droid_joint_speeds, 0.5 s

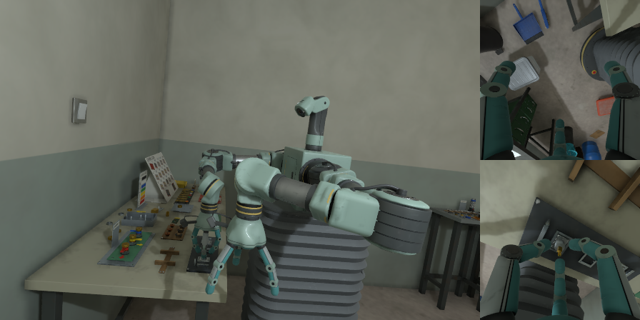R joints 87 1 -102 99 -123 93 -18, 397 82 44, 0 0 -100, -2 -100 0, 34, tips 0 -25 146, 22 12 146, -22 13 146. L joints 75 90 -69 131 -125 115 -82, 301 423 150, 0 0 -100, 7 -100 0, 142, tips 0 82 147, 71 -41 147, -71 -41 147. Torso joints 341. Base. Camera 380 1004 488, -8 -99 -11, -99 7 11

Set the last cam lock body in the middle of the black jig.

[0.16, 0.50, 0.08, 0.49, 0.05, 0.10, 0.26, 0.76, 0.000, 0.000, 0.000, 0.000, 0.000, 0.000, 0.000, 0.000, 0.000, 0.00, 0.00, 0.00, 0.00, 0.00, 0.00, 0.00, 0.00, 0.000, 0.000, 0.000, 0.000, 0.000, 0.000, 0.000, 0.000, 0.000, 0.000, 0.000, 0.000, 0.000]
